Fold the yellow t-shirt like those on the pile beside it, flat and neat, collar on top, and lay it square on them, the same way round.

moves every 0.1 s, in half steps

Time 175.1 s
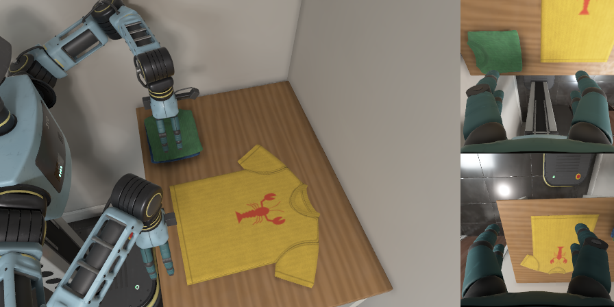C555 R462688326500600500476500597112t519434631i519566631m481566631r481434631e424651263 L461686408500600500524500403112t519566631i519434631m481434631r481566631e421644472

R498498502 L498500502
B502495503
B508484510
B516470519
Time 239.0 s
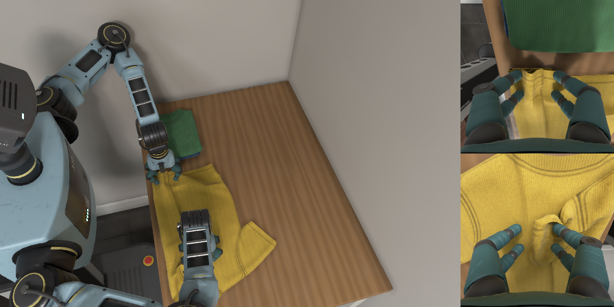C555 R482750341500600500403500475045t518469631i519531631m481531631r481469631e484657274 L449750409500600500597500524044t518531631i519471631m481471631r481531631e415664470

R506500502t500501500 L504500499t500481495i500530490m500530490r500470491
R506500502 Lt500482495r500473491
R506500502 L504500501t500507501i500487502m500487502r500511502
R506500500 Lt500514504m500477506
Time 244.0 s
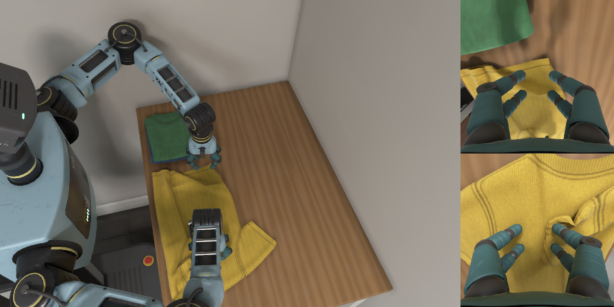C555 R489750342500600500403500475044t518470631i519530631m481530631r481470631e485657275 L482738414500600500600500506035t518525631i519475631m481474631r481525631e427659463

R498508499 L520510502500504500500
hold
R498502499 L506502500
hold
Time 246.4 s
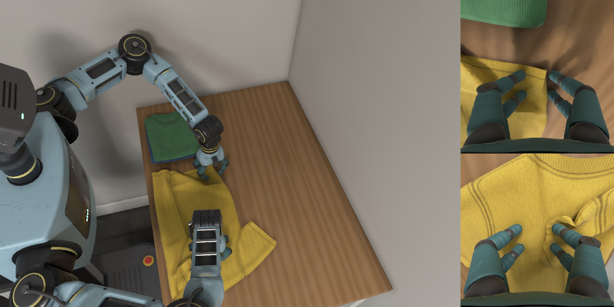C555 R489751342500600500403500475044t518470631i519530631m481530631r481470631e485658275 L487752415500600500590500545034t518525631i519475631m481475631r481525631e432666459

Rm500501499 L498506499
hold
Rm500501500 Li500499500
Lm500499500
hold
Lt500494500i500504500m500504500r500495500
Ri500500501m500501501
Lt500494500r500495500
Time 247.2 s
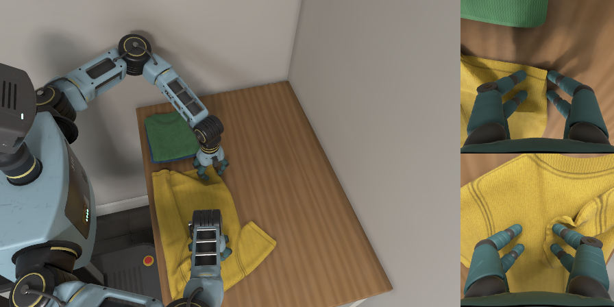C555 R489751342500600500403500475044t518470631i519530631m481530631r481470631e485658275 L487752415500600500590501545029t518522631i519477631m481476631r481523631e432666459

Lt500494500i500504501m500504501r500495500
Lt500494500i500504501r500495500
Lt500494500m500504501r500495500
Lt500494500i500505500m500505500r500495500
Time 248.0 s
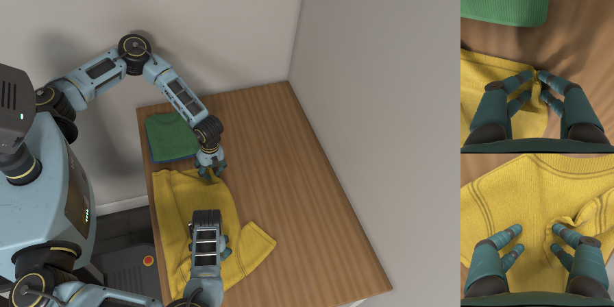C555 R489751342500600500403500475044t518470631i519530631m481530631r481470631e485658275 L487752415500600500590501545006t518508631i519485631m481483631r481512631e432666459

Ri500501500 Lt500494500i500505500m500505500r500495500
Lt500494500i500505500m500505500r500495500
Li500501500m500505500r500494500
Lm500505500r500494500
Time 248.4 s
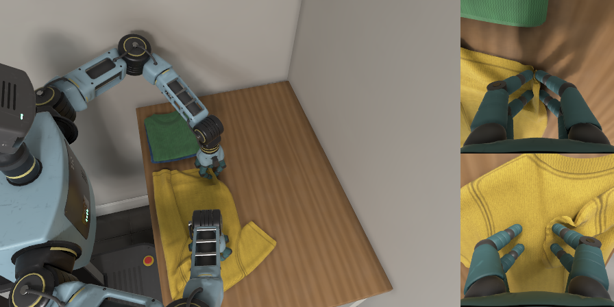C555 R489751342500600500403500475044t518470631i519530631m481530631r481470631e485658275 L487751415500600500590500545001t518504633i519486632m481487631r481507632e432666459

Lt500497498m500505500r500494499
Lm500503499r500494499
Lt501483491i500524489m500522489r500478487
Lt501471479i500541471m500540471r500461467
Lt501463468i500550453m500549453r500453448
Rm500500499 Lt500463468
hold
L499506502
hold
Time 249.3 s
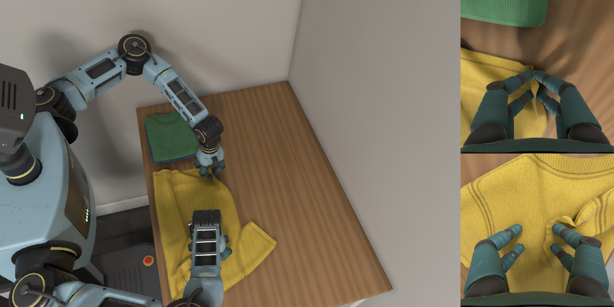C555 R489751342500600500403500475044t518470631i519530631m481530630r481470631e485658275 L487752415500600500590500544000t518502632i519487631m481488631r481504632e432666459

Rm500500501
L499508502
hold
Ri500500499
L501508503
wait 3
Ri500500501
hold
Rm500501500
hold
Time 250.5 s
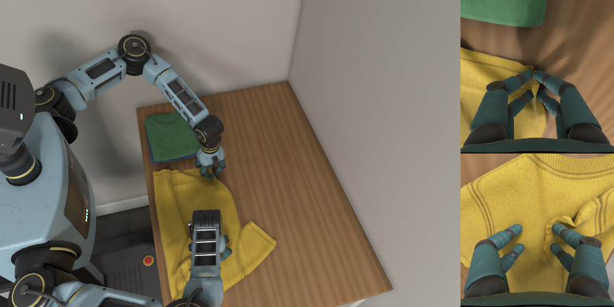C555 R489751342500600500403500475044t518470631i519530631m481530631r481470631e485658275 L487752415500600499590500545000t518502632i519487631m481488631r481504632e432666459

hold
L501506503500502500500
Ri500501500 L501502503500504500500
L503500503501506498500
L503496505503506499500
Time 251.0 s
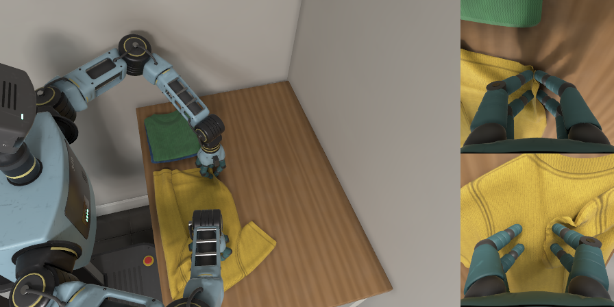C555 R489751342500600500403500475045t518470631i519530631m481530631r481470631e485658275 L488752415500600499590501543000t518502632i519487631m481488631r481504632e432666459

L504494506503508499500
L504492506503508499500
L505492504500510500500
L507494504500510500500
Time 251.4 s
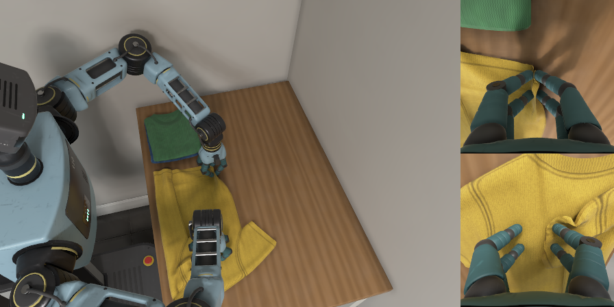C555 R489751342500600500403500475045t518470631i519531631m481531631r481470631e485658275 L489751416500600500592500538000t518502632i519487631m481488631r481504632e432666459

L509498505500512500500
Ri500499500 L508498507500512500500
L510500508500514500500
L510498508500512500500
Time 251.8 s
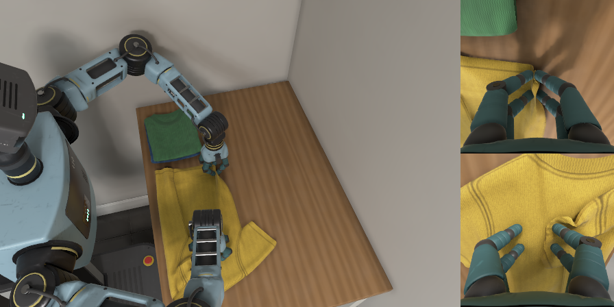C555 R489751342500600500403500475044t518470631i519530631m481531631r481470631e485658275 L490750417499600500595501532000t518502632i519487631m481488631r481504632e433666459

L510500508501512498500
L510498508501510498500e506496494
Rm500499500 L509500505501510498500
L507498504500508500500
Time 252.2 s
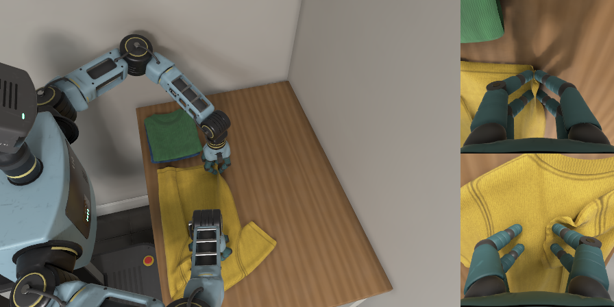C555 R489751342500600500403500475044t518470631i519530631m481530631r481470631e485658275 L492750418500600500596500526000t519502632i519487631m481488631r481504632e433666458

hold
hold
hold
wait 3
R498494499
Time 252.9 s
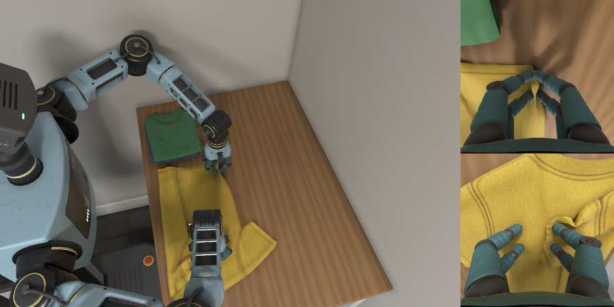C555 R489751342500600500403500475044t518470631i519530631m481530631r481470631e485658275 L493750419500600500597500525000t519502632i519487631m481488631r481504632e434666458

R498490499
R498482499
R499480497500498500500
R500476500
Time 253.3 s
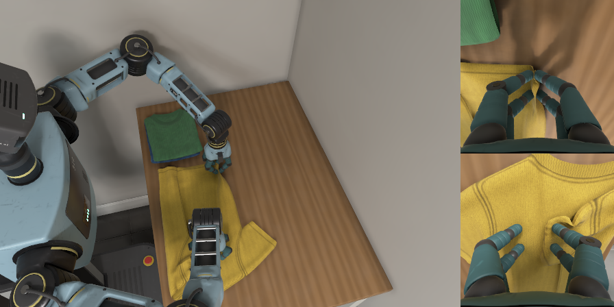C555 R489748342500600500403500475044t518470631i519530631m481530631r481470631e484657275 L493750419500600500597500525000t519502632i519487631m481488631r481504632e434666458

R502474501500496500500
R502472501
R502470501500496500500
R504468501500494500500
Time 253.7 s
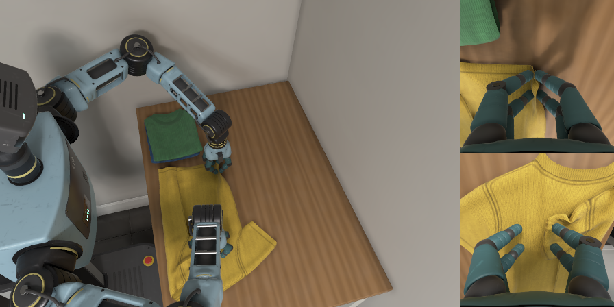C555 R489744342500600500404500473044t518470631i519530631m481530631r481470631e484655274 L493750419500600500597500525000t519502632i519487631m481488631r481504632e434666458

R508468502500490500500
R520466504500486500500
R531464508500482500500
R546462513500480500500
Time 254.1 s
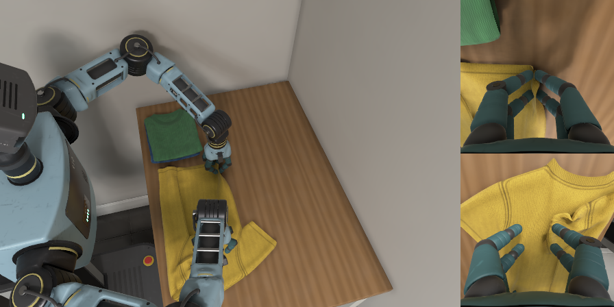C555 R492739343500600500406500467044t518470631i519530631m481530631r481470631e483653273 L493750419500600500597500525000t519502632i519487631m481488631r481504632e434666458

R556462516500478500500
R565464519500478500500
R569470521501476498500e507496530
R569478521501476498500e508498534
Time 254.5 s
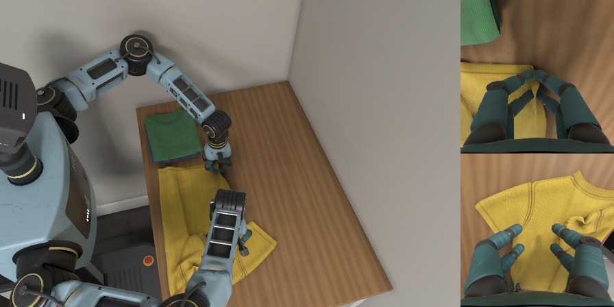C555 R504733346499600500411500454044t518470631i519530631m481530631r481470631e484653276 L493750419500600500597500525000t519502632i519487631m481488631r481504632e434666458

R563486519501476498500
R560492517501478498500
R556496516501478498500
R552498515501480498500
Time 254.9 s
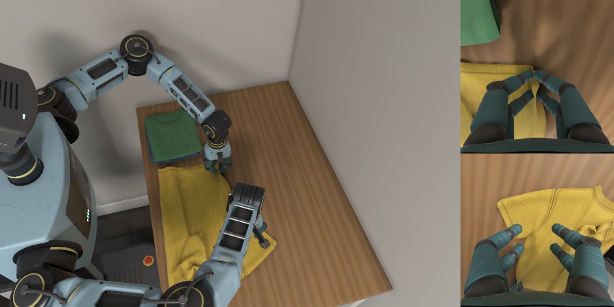C555 R513732349499600500417500444044t518470631i519530631m481530631r481470631e485653281 L493750419500600500597500525000t519502632i519487631m481488631r481504632e434666458

R550500514501480498500
R546502513501480498500
R544504512501480498500
R541504511501482498500
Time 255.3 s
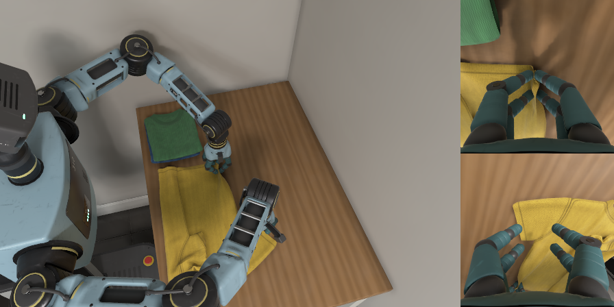C555 R521732351500600500424500435044t518470631i519530631m481530631r481470631e486656286 L493750419500600500597500525000t519502632i519487631m481488631r481504632e434666458

R539506511500484500500
R535506509500486500500
R531506508500486500500
R527506507501488498500
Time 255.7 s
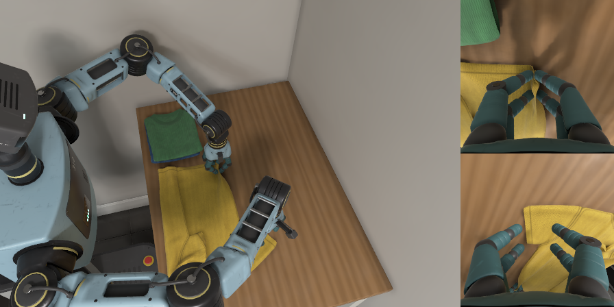C555 R527733353499600500430499429044t518470631i519530631m481530631r481470631e487658290 L493750419500600500597500525000t519502632i519487631m481488631r481504632e434666458

R523506506501490498500
R515504505
hold
hold
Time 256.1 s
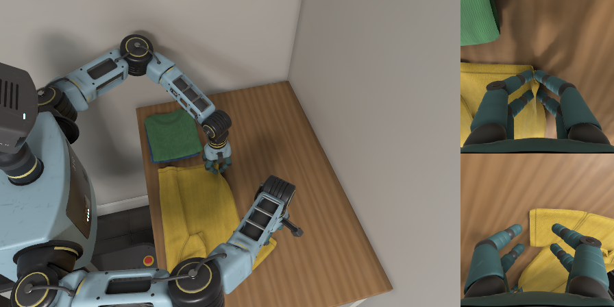C555 R530734354499600500433500426044t518470631i519530631m481530631r481470631e487660293 L493750419500600500597500525000t519502632i519487631m481488631r481504632e434666458

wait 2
R498504499t500504499i500494499m500494499r500506499
R498510499t500517495i500474492m500474492r500526492
R499518502t500507499i500490498m500490498r500510498
R499522502t500520493i500471488m500472488r500529488
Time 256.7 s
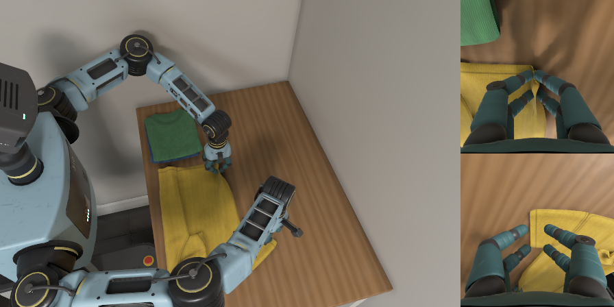C555 R530736354500600500433500426018t518481628i519515628m481515628r481485628e487661294 L493750419500600500597500525000t519502632i519487631m481488631r481504632e434666458

R499526502500502500500t500494503i500511504m500511504r500489504
R497528501i500513504m500513504
R497528501501504498500r500482506
R499530504
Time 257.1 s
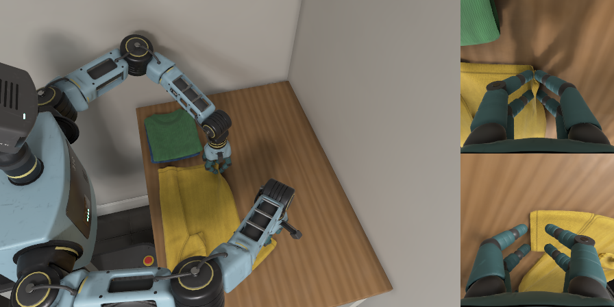C555 R531740355500600500432500426029t518476631i519522630m481522630r481478631e487663295 L493750419500600500597500525000t519502632i519487631m481488631r481504632e434666458

R499530502
R499530502500502500500
R498528499
R498528499500502500500
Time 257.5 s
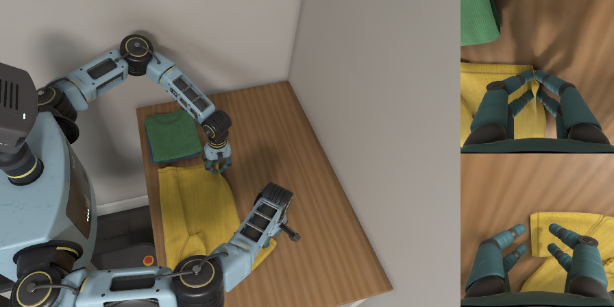C555 R531745355500600500431500427034t518475631i519525631m481525631r481475631e487666296 L493750419500600500597500525000t519502632i519487631m481488631r481504632e434666458

R498526499
R498522499
R498520499
R498518499
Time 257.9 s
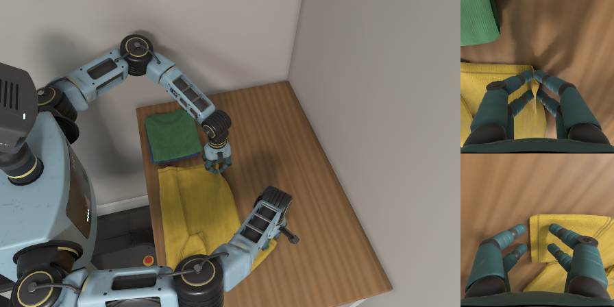C555 R531749355500600500431500428034t518475631i519525631m481525631r481475631e487668297 L493750419500600500597500525000t519502632i519487631m481488631r481504632e434666458

R498516499
R498514499
R496510499
R496508499
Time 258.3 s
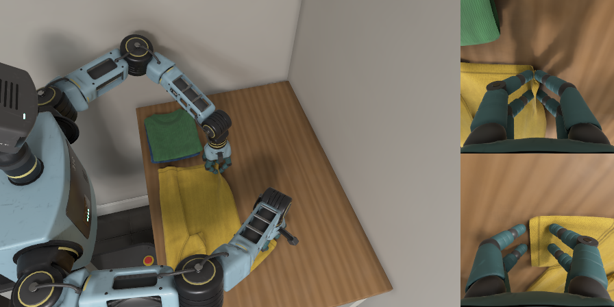C555 R531752355500600500431500428034t518475631i519526631m481525631r481475631e487669298 L493750419500600500597500525000t519502632i519487631m481488631r481504632e434666458

hold
hold
Rt500506500i500496500m500496500r500505500 L500500500
hold
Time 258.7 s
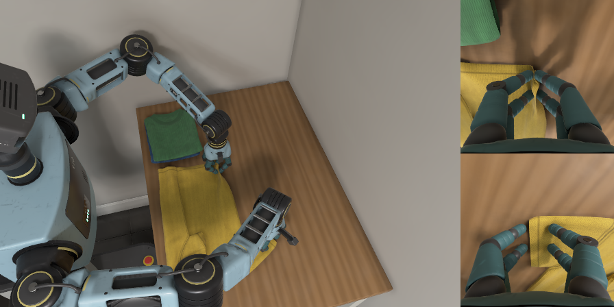C555 R531752355500600500431500428031t518478631i519524631m481524631r481477631e487670298 L493750419500600500597500525000t519502632i519487631m481488631r481504632e434666458

Rt500506500i500496500r500505500
R499506497t500506500i500496501m500496501r500505500
Rt500506500i500496501m500496501r500505500
Rt500506500i500496500m500496500r500505500
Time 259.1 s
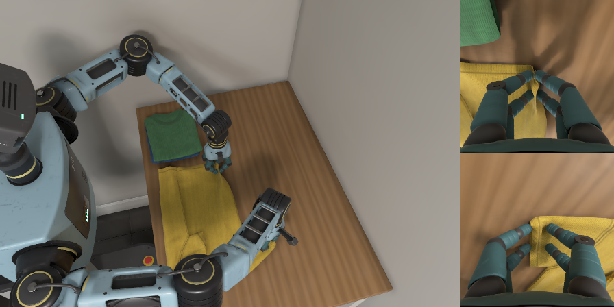C555 R530752355500600500431500428021t518484631i519521631m481521631r481482631e487670298 L493750419500600500597500525000t519502632i519487631m481488631r481504632e434666458

Rt500506500i500495500m500495500r500505500
Rt500506500i500495500m500495500r500505500
R498506499t500506500i500495500m500495500r500505500
Rt500506500i500495500m500495500r500505500
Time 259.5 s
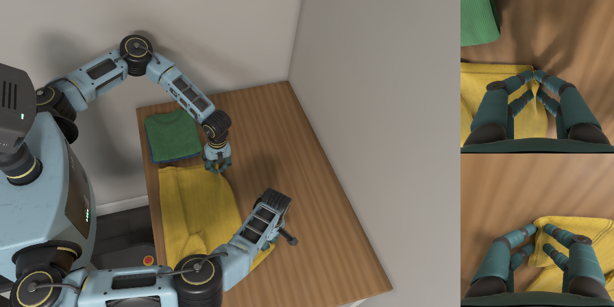C555 R530752355500600500431500428009t518492632i519517631m481516631r481488631e487670298 L493750419500600500597500525000t519502632i519487631m481488631r481504632e434666458

Rt500506500i500495500m500495500r500505500
Rt500506500i500496500r500505500
Rt500506499i500496500m500496500r500505500
Ri500496500m500496500r500505500
Rt500503499i500500501m500496500r500506500
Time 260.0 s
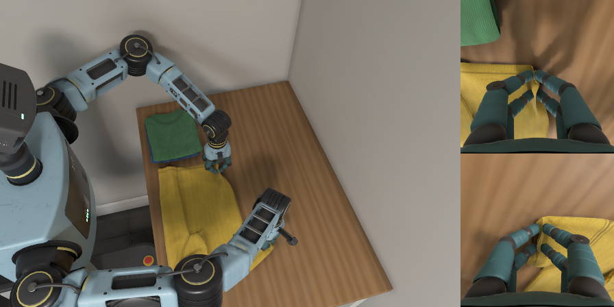C555 R530752355500600500431500428001t518497632i519515631m481512631r481493631e487670298 L493750419500600500597500525000t519502632i519487631m481488631r481504632e434666458

Rm500495500r500506500
Rr500506499
Rt500509495i500488495m500488495r500513493
Rt500523486i500466481m500468480r500533476
Rt500533473i500453461m500454460r500545455
Rt500536469i500451454m500452453r500547448
hold
R499506497
Ri500451455
R497506497
hold
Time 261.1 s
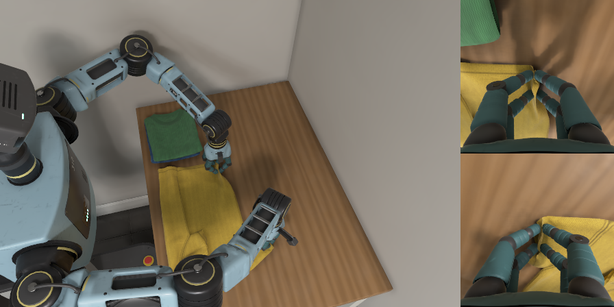C555 R530752355500600500431500428000t518498631i519514631m481511631r481496632e487670298 L493750419500600500597500525000t519502632i519487631m481488631r481504632e434666458

hold
R497506497
R496506494
hold
hold
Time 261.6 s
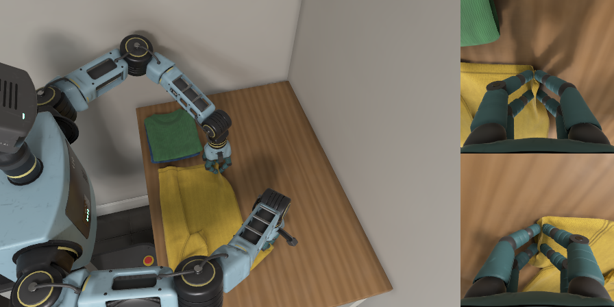C555 R530752355500600500431500428000t518498631i519514631m481511631r481496632e487669297 L493750419500600500597500525000t519502632i519487631m481488631r481504632e434666458

hold
R496506494
hold
R496506494
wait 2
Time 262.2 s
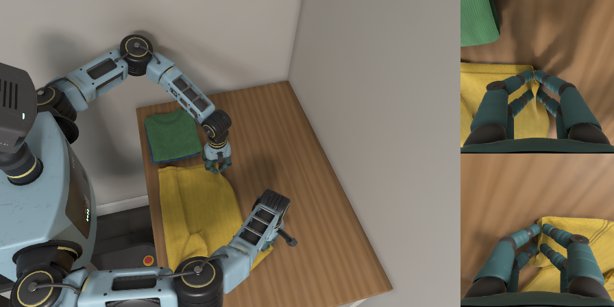C555 R530752355500600500431500428000t518498631i519514631m481511631r481496632e487669297 L493750419500600500597500525000t519502632i519487631m481488631r481504632e434666458

R495500496498502499500 L499498497
R493494496496504499500 L499496497
R493486496494504498500 L499494497
R493480496492506498500 L498492499
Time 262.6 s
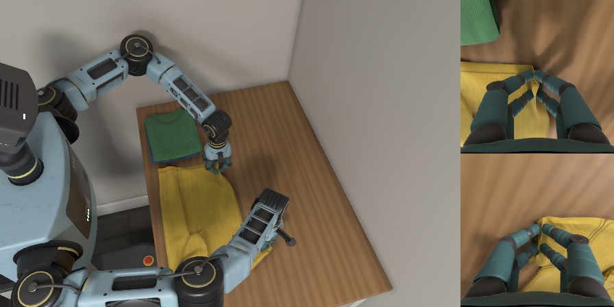C555 R529751354500600498430499429000t518498631i519514631m481511631r481496632e487668296 L493750419500600500597500525000t519502632i519487631m481488631r481504632e434666458

R490476497490506497500 L496492499
R488474498490506497500 L496492499
R486474498490506497500 L496492499
R487472496490508497500 L496492499
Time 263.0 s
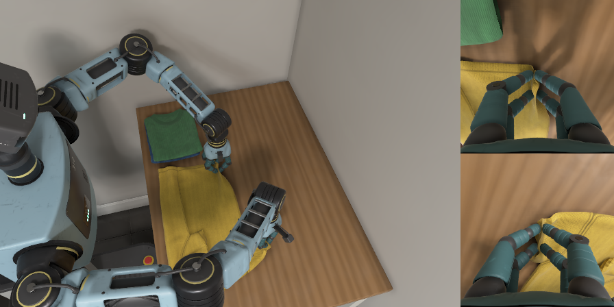C555 R528747354502600493427497432000t518498631i519514631m481511631r481496632e487665297 L492749419500600500597500525000t519502632i519487631m481488631r481504632e433665458

R485472495489508496500 L494492498
R485470495489508496500 L494490498
R482470496489508496500 L494490498
R480470496489510496500e496474511 L494490498
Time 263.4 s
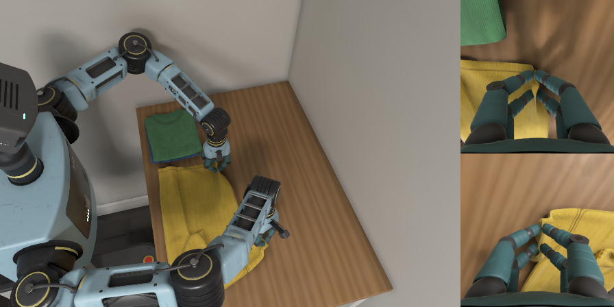C555 R526742353504599487424494435000t518499631i519514631m481511631r481496632e487662298 L492748419500600500597500525000t519502632i519487631m481488631r481504632e433664459

R478470495487510496500 L493490496
R475472494487510496500 L492492498
R473472493487510496500 L492492498
R471474493487512494500 L492492498501500498500
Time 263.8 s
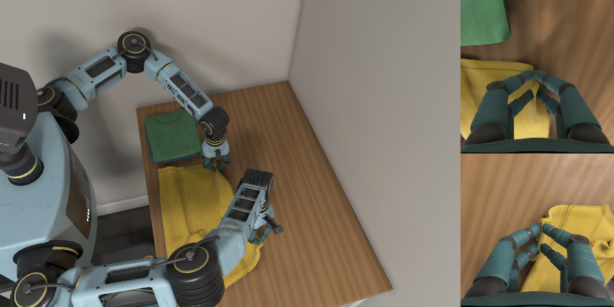C555 R522738352506598479420492440000t518499631i519514631m481511631r481496632e487657299 L491746419500600500597500525000t519502632i519487631m481488631r481504632e432664459

R469474492487516494500 L491490495
R465474493488520492500 L489490494501502496500
R459474491490524491500 L489488496501502496500
R455474489491524489500 L487490496500500494500
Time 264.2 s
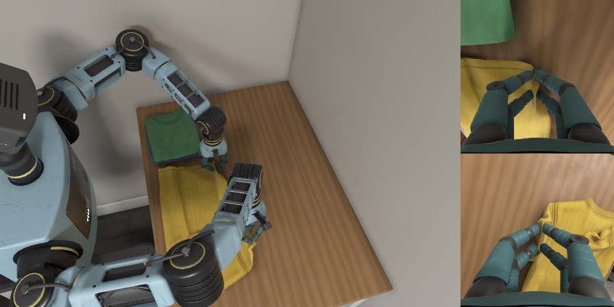C555 R517734351508596473414493450000t518499631i519514631m481511631r481496632e486653300 L490745418502600501597498524000t519502632i519487631m481488631r481504632e431663460

R451476488491524489500 L484490497
R449476488490526491500 L483490494502500494500
R446480486489526490500 L482490496
R444482486489526490500 L483492494501500496500
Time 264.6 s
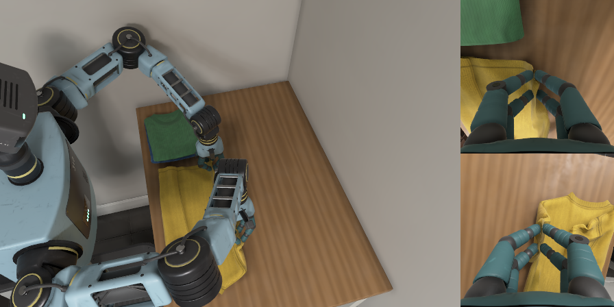C555 R509730349509594467407496463000t518499631i519514631m481511631r481496632e485649299 L487743418505600501597495525000t519502632i519487631m481488631r481504632e429662462

R444486486489526488500t501535469 L483494494501500496500
R446490486491526489500 L483496494502500494500
R447496487497526489500 L483496494502500494500
R448500485506524489500 L483498494502500494500
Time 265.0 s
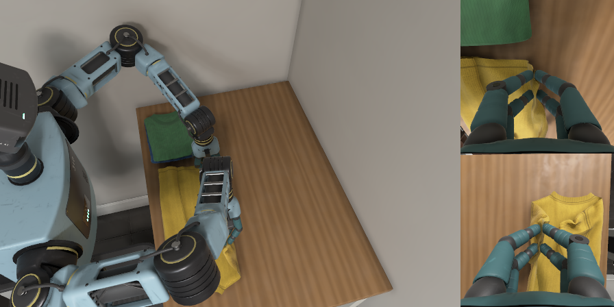C555 R500729347511592462403501476000t518499631i519514631m481511631r481496632e484646300 L485743417507600502597492525000t519502632i519487631m481488631r481504632e427662463

R449506483513524487500 L483500494502500494500
R449512483514524488500 L483502494502502492500
R449516481515524486500 L483502494501500492500
R451520484514522488500 L483502494501500492500
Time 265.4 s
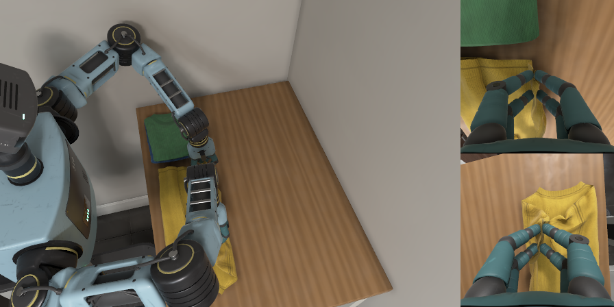C555 R492731345513594467401510490000t518499631i519514631m481511631r481496632e484644295 L482743416511599503596488525000t519502632i519487631m481488631r481504632e425662464

R452522484514522488500 L485504495502500492500
R454524485514522488500m500453454e499492485 L485504495502500492500
R459522484514522488500 L487506496
R461522485514522488500 L487504496502500494500
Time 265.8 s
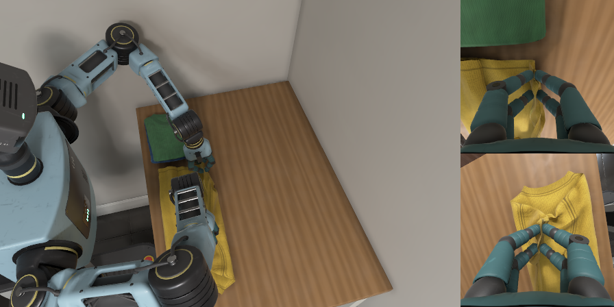C555 R485734343517595473402518503000t517499631i519514631m481511631r481496632e483643292 L480744416515599504596484525000t519502632i519487631m481488631r481504632e423662465

R464522488514518490500 L489506496
R468520489515516492500 L490504497502500494500
R472520489514512496500 L490506497
R474520489513512498500 L490506497
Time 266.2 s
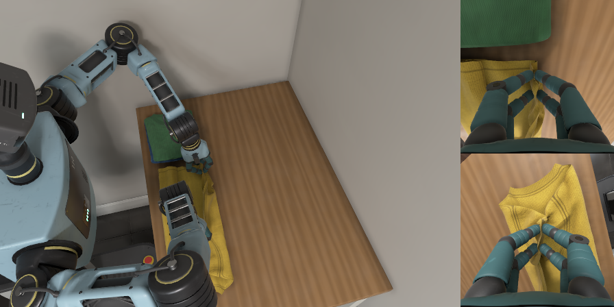C555 R480738341518596479403521513000t517499631i519514631m481511631r481496632e483643290 L479745415518598505595482524000t519502632i519487631m481488631r481504632e423662466

R474520489511510497500 L490506497501500498500
R475520492511510497500 L492506498
R477518493511510499500 L492506498501502498500
R479518493513508500500 L494506498
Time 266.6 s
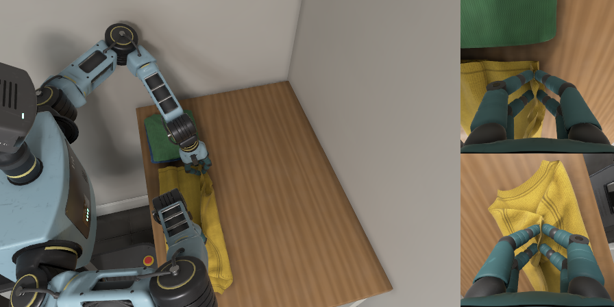C555 R477741340519597484404522519000t517499631i519514631m481510631r481496632e484644288 L478746415518598505595481524000t519502632i519487631m481488631r481504632e422663466

R482518492511508499500 L494506498501500498500
R484518492511508499500 L494504498501500498500
R484518492509508499500 L494504498
R485516495509508499500 L494506498501500498500
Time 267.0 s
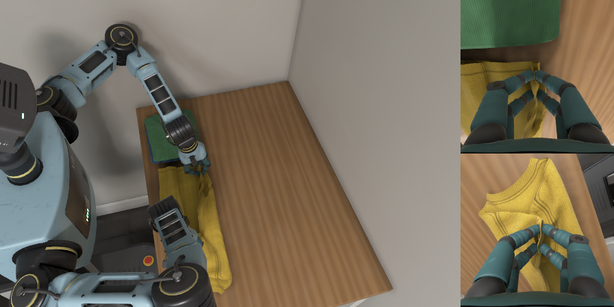C555 R474744339518598489405521525000t517499631i519513631m481510631r481496632e484646286 L477747415519598505595480524000t519503632i519487631m481488631r481504632e422663466

R487514496509506499500
R489514496509506499500 L496506499501500498500
R491514495507506498500
R493512496507504498500e502516486 L497504497
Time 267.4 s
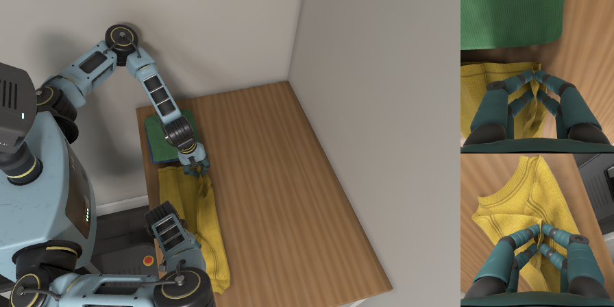C555 R473747339519598493406520529000t517499631i519513631m481510631r481496632e484648285 L477748415520598505595479524000t519503632i519487631m481488631r481504632e422664466

R495508496e503514490 Le502496494
Re501510490
hold
hold
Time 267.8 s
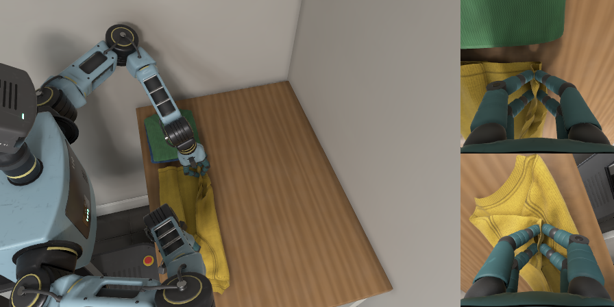C555 R472748339519598494407520530000t517499631i519513631m481510631r481496632e485650284 L477749415520598505595479524000t519503632i519487631m481488631r481504632e422663466

hold
hold
R498500499500502500500
hold
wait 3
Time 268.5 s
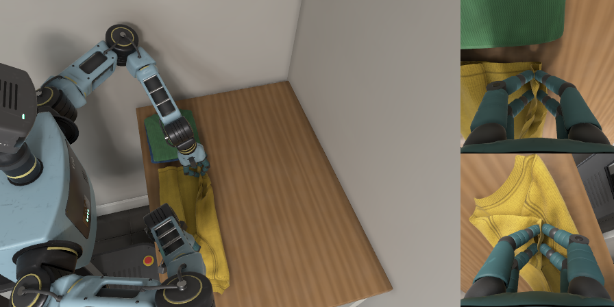C555 R472748339519598494407520530000t517499631i519513631m481510631r481496632e485650284 L477749415520598505595479524000t519502632i519487631m481488631r481504632e422663466

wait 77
R496498499501500503500t502534472i500453458m500454457r500545451 L498500499499500502500t500465470i500548456m500547456r500455451
R496498499501500504500t502519485i500465476m500467476r500532472 L496500499499500504500t500480484i500535475m500534475r500468472
R494498500502500507500t501492497i500493495m500496495r500500494 L494498498498500508500t500507497i500507495m500506495r500500494
R496500501504500508500t501476500i500512500m500515500r500479499 L494498498498500508500t500523499i500487500m500486500r500521499
